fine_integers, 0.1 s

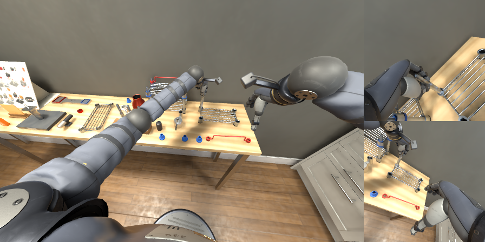R 487 -150 270, 0 0 -100, 100 0 0, 96, tips 15 -12 123, 21 106 124, 4 106 125, -13 107 122, -28 104 102. L 755 43 143, 11 -5 -99, -98 13 -12, 2, tips 15 -40 124, 25 -60 126, 6 -53 124, -10 -43 56, -22 -42 51. Camera 128 19 575, 66 16 -74, 24 -97 0
48720,-14990,27018,-22212,-22208,14,9600,1492,-1201,12307,2112,10563,12425,394,10631,12533,-1256,10666,12164,-2815,10434,10224,75500,4265,14252,-20321,23259,-1718,159,1472,-4010,12387,2466,-6010,12577,610,-5329,12370,-984,-4302,5607,-2182,-4179,5080

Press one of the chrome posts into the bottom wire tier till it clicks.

48662,-15003,27022,-22218,-22208,9,9600,1492,-1200,12307,2112,10562,12425,393,10631,12533,-1256,10666,12164,-2816,10434,10224,75469,4203,14153,-20313,23267,-1731,466,1472,-3810,12387,2366,-6210,12577,610,-5529,12370,-995,-4325,5599,-2145,-4180,5073
